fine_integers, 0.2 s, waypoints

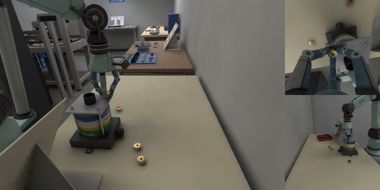R 343 96 165, -1 0 -100, -77 -64 1, 19, tips 0 -17 146, 13 11 145, -15 10 146. Base. Camera 500 -430 431, -4 88 -47, 100 2 -5
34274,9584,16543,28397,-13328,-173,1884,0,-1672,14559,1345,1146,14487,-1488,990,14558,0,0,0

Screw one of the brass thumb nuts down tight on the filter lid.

34479,9591,16544,28034,-13999,-65,440,100,293,13452,-975,-668,12778,1101,-557,12752,-6,-20,-2
